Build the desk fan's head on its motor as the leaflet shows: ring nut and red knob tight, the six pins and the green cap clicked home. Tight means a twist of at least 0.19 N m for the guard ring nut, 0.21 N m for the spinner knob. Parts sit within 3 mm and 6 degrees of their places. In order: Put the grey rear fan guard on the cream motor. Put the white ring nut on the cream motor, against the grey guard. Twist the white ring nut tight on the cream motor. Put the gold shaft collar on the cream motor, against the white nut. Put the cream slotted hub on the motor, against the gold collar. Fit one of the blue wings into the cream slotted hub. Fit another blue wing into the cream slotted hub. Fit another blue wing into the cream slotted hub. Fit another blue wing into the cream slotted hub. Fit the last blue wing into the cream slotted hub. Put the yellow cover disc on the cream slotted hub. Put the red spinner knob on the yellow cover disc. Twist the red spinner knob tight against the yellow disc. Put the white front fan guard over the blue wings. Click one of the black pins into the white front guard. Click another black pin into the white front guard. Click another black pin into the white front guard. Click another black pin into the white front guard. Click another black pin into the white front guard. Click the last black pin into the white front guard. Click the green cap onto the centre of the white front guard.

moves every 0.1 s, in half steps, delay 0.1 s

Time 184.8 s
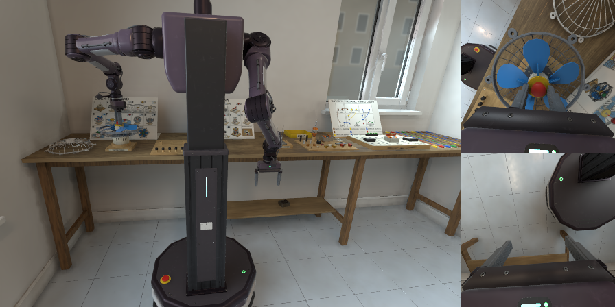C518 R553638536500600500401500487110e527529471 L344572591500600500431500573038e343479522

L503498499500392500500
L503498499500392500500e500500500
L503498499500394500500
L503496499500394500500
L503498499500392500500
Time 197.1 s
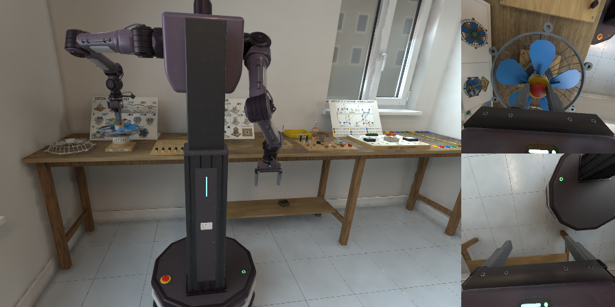C518 R553638536500600500401500487110e527529471 L344572591500600500520500402038e343474523

hold
hold
L503484499
L503470499
L503464497
L503468497
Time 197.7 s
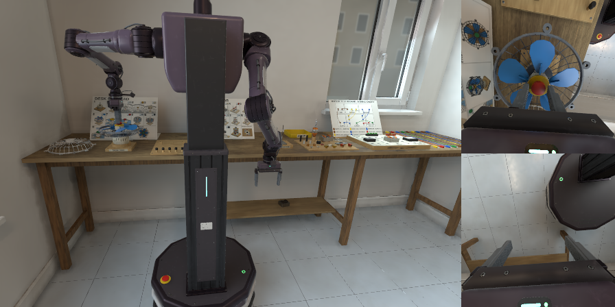C518 R553638537500600500401500487110e527529471 L344568591500600500520500402038e342473522

L501480498
hold
hold
hold
B500501500
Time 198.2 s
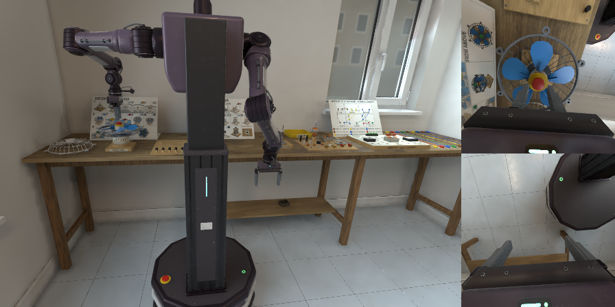C518 R553638536500600500401500487110e527529471 L344565591500600500520500402038e342473522

B500508500
B501521500
B501535500
B501542500
B501542500
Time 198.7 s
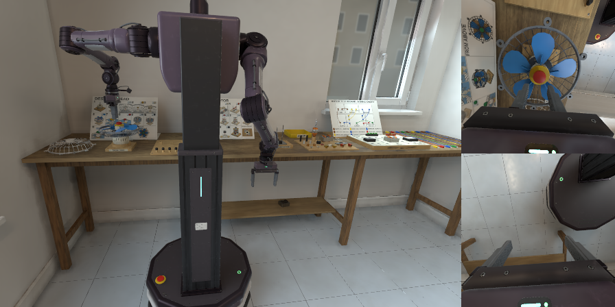C518 R546639536499600500401499487110e518529470 L338564590499600500520500402038e334473521

B502535500
B501523500
hold
hold
L510494497
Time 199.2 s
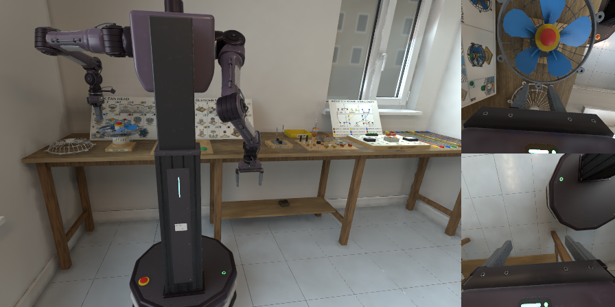C518 R529638534500600500401500487110e503529469 L320566589500600500520500402038e319473519

hold
hold
hold
hold
hold
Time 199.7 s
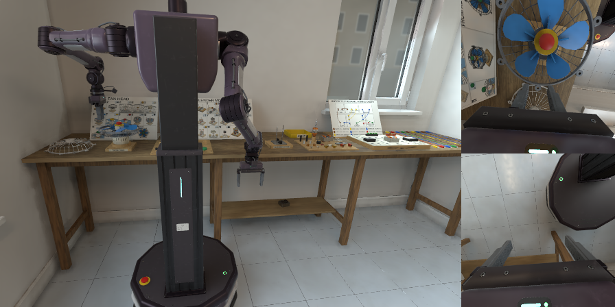C518 R530638534500600500401500487110e503529469 L321566588500600500520500402038e319473519

hold
hold
L497502497500486500519
L489506495500468500500
L479508493500442500500
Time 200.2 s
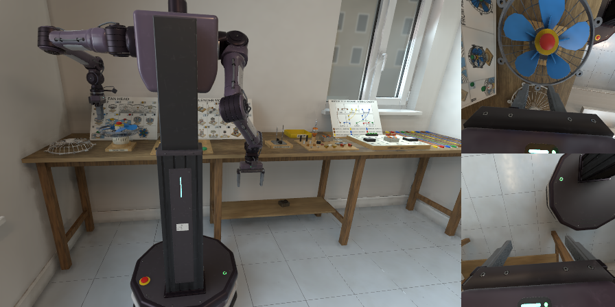C518 R530638534500600500401500487110e503529469 L320566588500600500527500404038e319473519

L473512493500420500500
L469516492500404500500
L466516493501398503500
L464516492501396503500
L463516491500396500500
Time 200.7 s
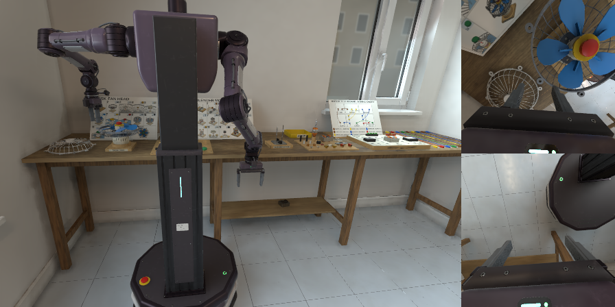C518 R530638534500600500401500487110e503529469 L313570587500600500584500446057e319475519

L463518489500396500500
L464518492500394500500e502504505
L466516493502396501500e500506506
L466516493499396502500e504510506
L465518490499396502500e503512510
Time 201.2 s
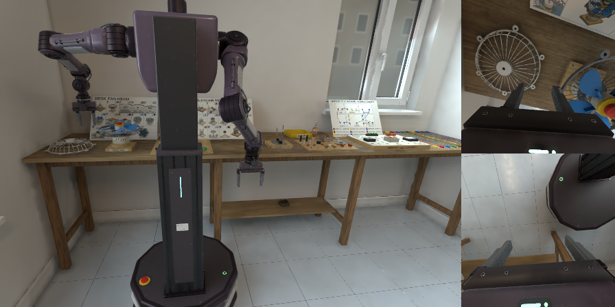C518 R530638534500600500401500487110e503529469 L302575585501600500591500541057e319477519

L464520492500396500500e505508513
L463520491500394500500e505514515
L464520492499394502500e507514514
L464520492499396502500
L464518492502396501500
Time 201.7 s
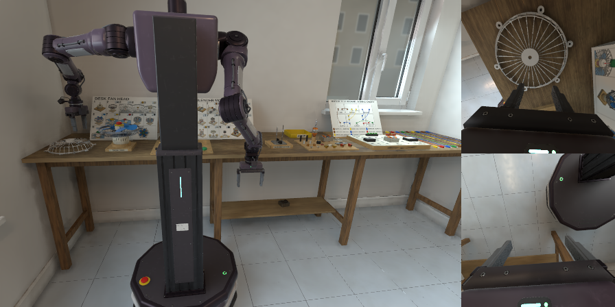C518 R530638534500600500401500487110e503529469 L292581583500600499514501599057e320481523

L465520490500396500500
L465518490500398500500
L471518492500404500500
L473516493499416502500
L479514493499438502500
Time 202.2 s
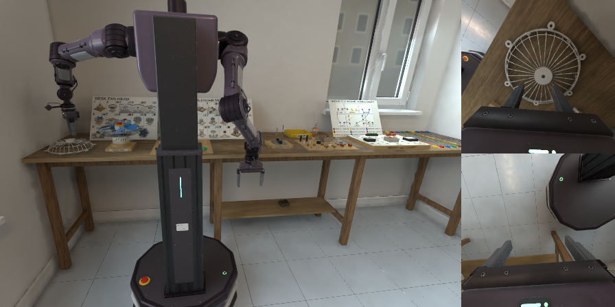C518 R530638534500600500401500487110e503529469 L282587581501600500427501568057e323487528

L487512495500458500500
L494510498502478501500
L500506500
L501502498
L503500497500500500500
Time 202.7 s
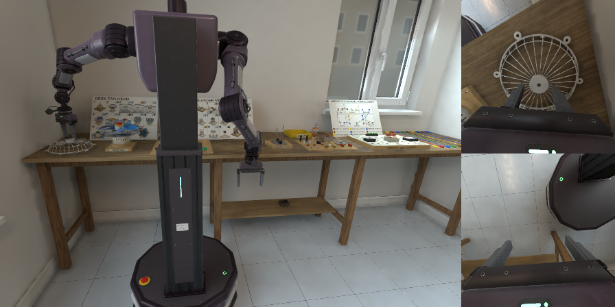C518 R530638534500600500401500487110e503529469 L278591581500600500408500538057e325491532

L503498497
hold
hold
L501504498
L501512498
L503516497499498502500
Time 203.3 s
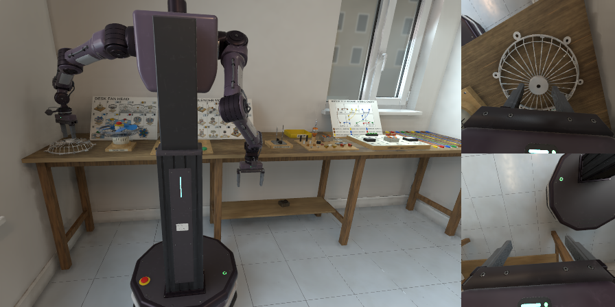C518 R530638534500600500401500487110e503529469 L278592580501600500408500538057e326491533

L503516497
L503510499500500500500
L503504499
hold
hold
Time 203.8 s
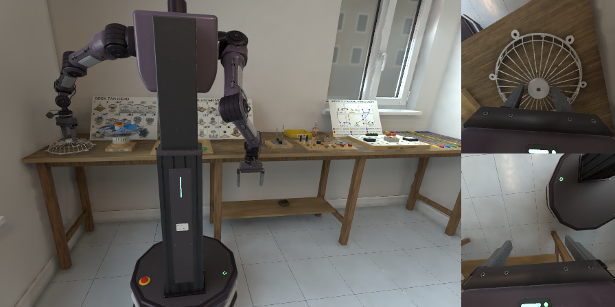C518 R530638534500600500401500487110e503529469 L278596581500600500407500538057e328494536

L503498497
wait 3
L503498499500500500460
L503498499500500500460
L503496499500500500460
L502496496
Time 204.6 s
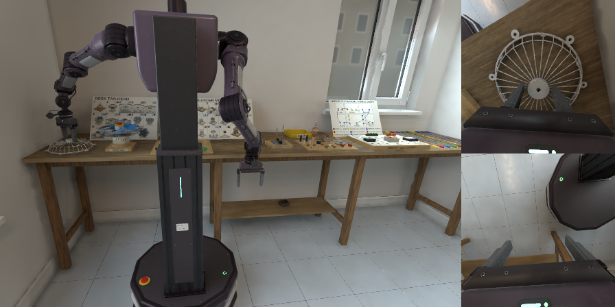C518 R530638534500600500401500487110e503529469 L278596581500600500407501538046e329495537

L503496497500500500460
L503496497500500500490
L503496497502500501490
L503496497502500501490
hold
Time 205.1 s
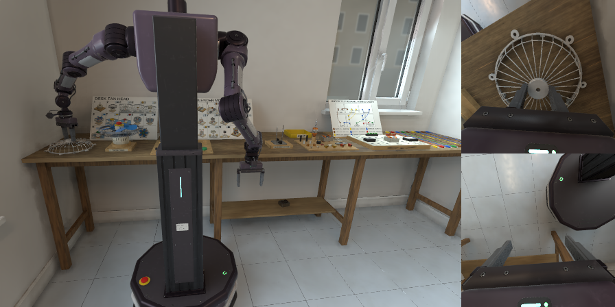C518 R530638534500600500401500487110e503529469 L278596580500600500407500538043e328494535

hold
hold
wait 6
L502480496
L502460496
L503430497
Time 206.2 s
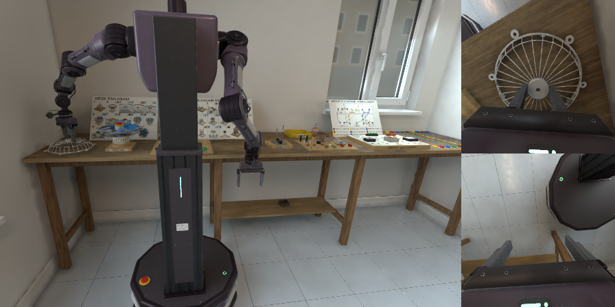C518 R530638534500600500401500487110e503529469 L278595580500600500407500538043e327493534

L507404499500500500500
L511386500500498500500
L513386499
L513406499498498499500
L514430502500498500500e495470487
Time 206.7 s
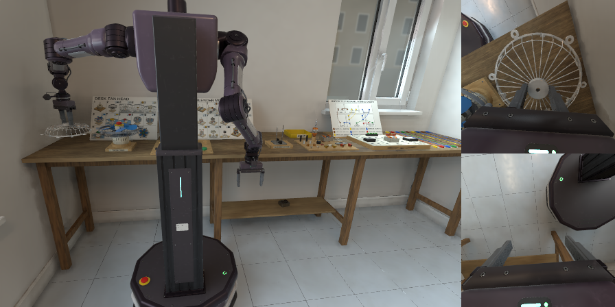C518 R530638534500600500401500487110e503529469 L279567580500600500407500537043e320480522

L533456505500494500500e494476482
L555472508500488500500e491484479
L584476511500482500500e494490474
L608474516501476498500e495488476
Re500498500 L621478517501474498500e498484488
